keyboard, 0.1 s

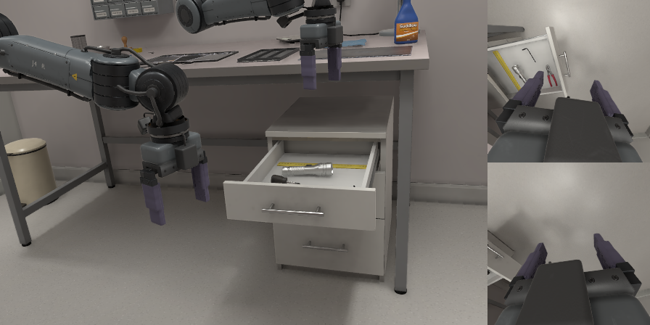R -142 331 723, 0 100 0, -65 0 -76, 94. L 160 189 1023, 0 100 0, -65 0 -76, 94. Base. Camera 572, -3 34 94, 100 9 0

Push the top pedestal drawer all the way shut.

R> f10 L> f10
